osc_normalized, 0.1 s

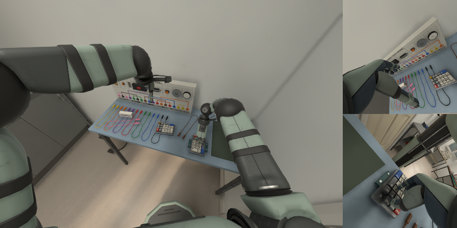R 486 -245 49, 12 -5 -99, -90 42 -13, 17, tips 13 21 104, 12 64 107, 5 36 62, -8 34 55. L 574 25 358, 0 0 -100, -100 0 0, 81, tips 13 10 103, 18 -89 104, 3 -89 105, -11 -90 102. Base. Camera 137 -12 684, 67 -9 -73, -13 -99 0

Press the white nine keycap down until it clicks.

[-0.005, -0.020, 0.018, 0.003, -0.001, -0.058, 0.58, 0.000, 0.000, 0.000, 0.005, -0.039, -0.008, 0.000, 0.000, 0.000, 0.000, 0.000, 0.000, -0.008, 0.001, 0.004, 0.000, 0.000, 0.000, -1.00, 0.000, 0.000, 0.000, 0.000, 0.000, 0.000, 0.000, 0.000, 0.000, 0.000, 0.000, 0.000, 0.000, 0.000, 0.000]
